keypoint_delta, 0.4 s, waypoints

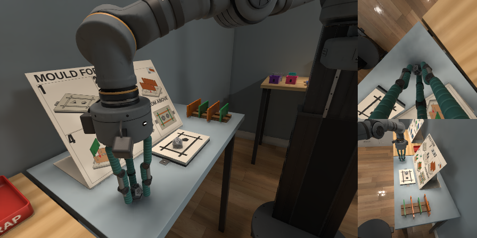R -103 282 284, 0 100 0, -53 0 -85, 30. Camera 307, -1 39 92, 100 3 0

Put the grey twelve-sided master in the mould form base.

R500476501495499495507499505
